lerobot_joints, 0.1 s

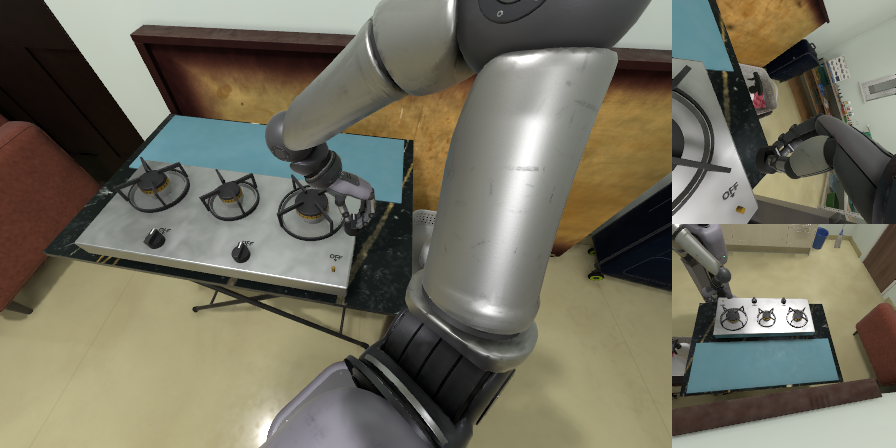R joints 162 21 3 122 -45 -82 144, 318 -270 879, -19 12 -98, -54 -84 0, 7, tips 13 30 105, 18 50 105, 3 49 106, -11 46 102. Torso joints 631. Base. Head -40 55. Camera 106 -48 1293, 44 -37 -82, -64 -77 0
{"j1.pos": 162.5, "j2.pos": 21.5, "j3.pos": 2.5, "j4.pos": 121.6, "j5.pos": -44.6, "j6.pos": -81.9, "j7.pos": 143.9, "grip.pos": 9, "thumb_x.pos": 13.4, "thumb_y.pos": 29.9, "thumb_z.pos": 104.8, "index_x.pos": 17.9, "index_y.pos": 50.4, "index_z.pos": 105.2, "middle_x.pos": 3.4, "middle_y.pos": 48.9, "middle_z.pos": 106.0, "ring_x.pos": -10.6, "ring_y.pos": 46.1, "ring_z.pos": 102.1, "t1.pos": 630.7, "forward.pos": 0.0, "left.pos": 0.0, "turn_left.pos": 0.0, "pan.pos": -40.0, "tilt.pos": 55.0}

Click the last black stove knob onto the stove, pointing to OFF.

{"j1.pos": 161.6, "j2.pos": 19.0, "j3.pos": 5.9, "j4.pos": 124.0, "j5.pos": -34.4, "j6.pos": -81.4, "j7.pos": 153.9, "grip.pos": 0, "thumb_x.pos": 12.8, "thumb_y.pos": 43.9, "thumb_z.pos": 99.8, "index_x.pos": 17.4, "index_y.pos": 42.0, "index_z.pos": 102.4, "middle_x.pos": 3.7, "middle_y.pos": 44.2, "middle_z.pos": 103.6, "ring_x.pos": -10.0, "ring_y.pos": 44.4, "ring_z.pos": 101.3, "t1.pos": 630.8, "forward.pos": -0.2, "left.pos": 0.1, "turn_left.pos": 0.0, "pan.pos": -39.9, "tilt.pos": 55.0}
